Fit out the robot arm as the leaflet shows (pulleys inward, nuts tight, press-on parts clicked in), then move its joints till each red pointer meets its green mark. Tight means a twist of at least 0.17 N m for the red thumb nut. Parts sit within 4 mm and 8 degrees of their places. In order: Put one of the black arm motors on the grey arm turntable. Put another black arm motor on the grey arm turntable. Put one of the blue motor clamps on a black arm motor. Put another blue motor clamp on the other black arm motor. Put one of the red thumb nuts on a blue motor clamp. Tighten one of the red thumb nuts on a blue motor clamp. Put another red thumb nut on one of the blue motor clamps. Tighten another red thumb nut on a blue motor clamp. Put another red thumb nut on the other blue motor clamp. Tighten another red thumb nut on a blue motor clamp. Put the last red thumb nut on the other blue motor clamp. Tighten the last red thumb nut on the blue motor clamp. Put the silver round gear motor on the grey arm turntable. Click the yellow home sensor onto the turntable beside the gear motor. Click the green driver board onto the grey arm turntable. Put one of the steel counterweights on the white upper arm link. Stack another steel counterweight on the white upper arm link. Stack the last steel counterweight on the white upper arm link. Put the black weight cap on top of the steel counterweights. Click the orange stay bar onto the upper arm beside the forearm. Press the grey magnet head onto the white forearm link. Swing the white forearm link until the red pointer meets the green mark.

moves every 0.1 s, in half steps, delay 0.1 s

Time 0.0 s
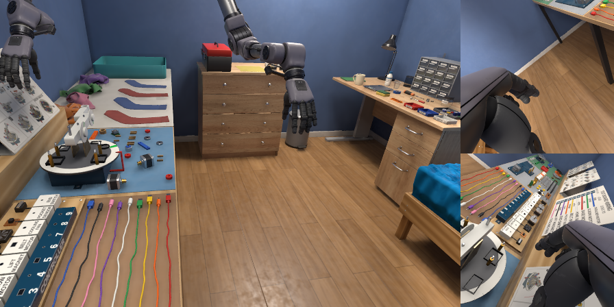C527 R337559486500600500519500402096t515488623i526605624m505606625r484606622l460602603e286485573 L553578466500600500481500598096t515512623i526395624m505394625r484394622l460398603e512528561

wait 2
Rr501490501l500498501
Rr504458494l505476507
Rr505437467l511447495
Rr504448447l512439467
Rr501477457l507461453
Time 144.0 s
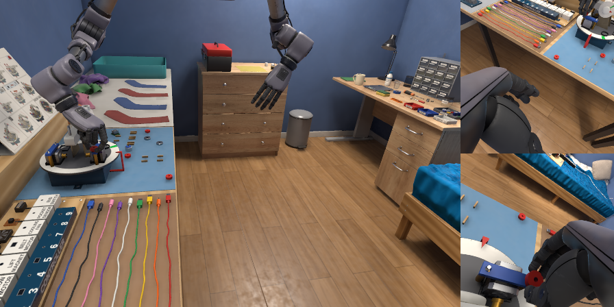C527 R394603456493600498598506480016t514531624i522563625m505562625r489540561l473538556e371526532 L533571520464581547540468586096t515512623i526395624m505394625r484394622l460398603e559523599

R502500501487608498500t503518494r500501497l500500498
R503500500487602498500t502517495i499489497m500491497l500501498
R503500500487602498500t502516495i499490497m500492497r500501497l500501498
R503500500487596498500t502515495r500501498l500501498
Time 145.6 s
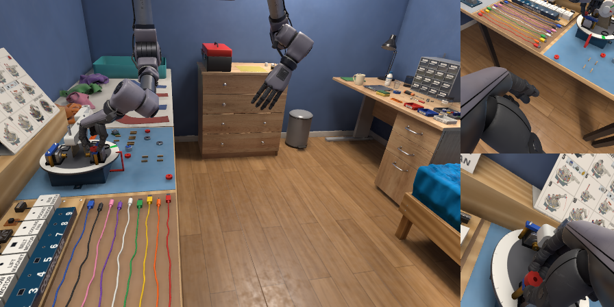C527 R394603455487599498404488524017t515531624i522563626m505562625r488543556l472540551e423541533 L533571520464581547540468586096t515512623i526395624m505394625r484394622l460398603e559523599

R497498498494586501500t499500500i500501500m500500501
R496496499497558500500t500499500m500501500
Ri500501500
Rt501500500i500501500m500501499
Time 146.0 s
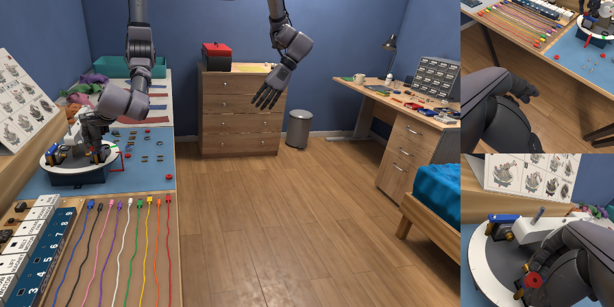C527 R394603455487599501428490569020t513528624i522564626m505563626r488543556l472540551e421540517 L533571519464581547540468586096t515512623i526395624m505394625r484394622l460398603e559523599

R498500499500502500500t501499500i500502500m500502500
Rt502496500i500505500m500506500r500499502l500499501
R500500500t502496500r500499505l500499504
Rt501496500r500497506l500499504
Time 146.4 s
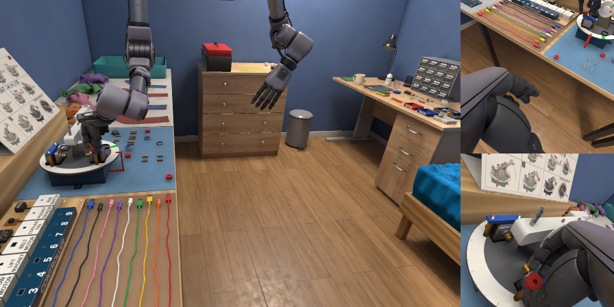C527 R393603455487599501429490570027t515526624i522568626m505567625r488542557l472540551e421540516 L533571520464581547540468586096t515512623i526395624m505394625r484394622l460398603e559523599

R503500500500498500500t500499500m500501500r500498506l500499505
R501498498503476500500t500501500i500499500r500499505l500499504
R502498501506446502500r500500504l500499504
R503498502508422503500
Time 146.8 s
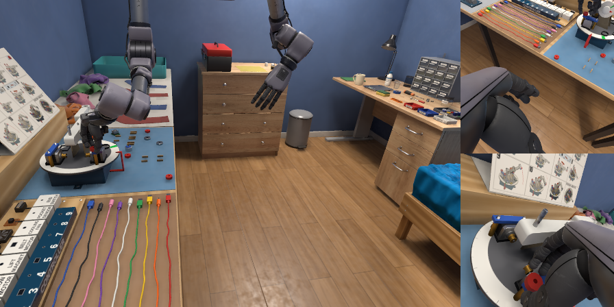C527 R394602455487599501421489560030t515524624i522569626m505569625r489540564l473538557e422540517 L533571519464581547540468586096t515512623i526395624m505394625r484394622l460398603e559523599

R503500502510402503500
R502500501512392501500
R500500503510394503500
R502500501509394501500
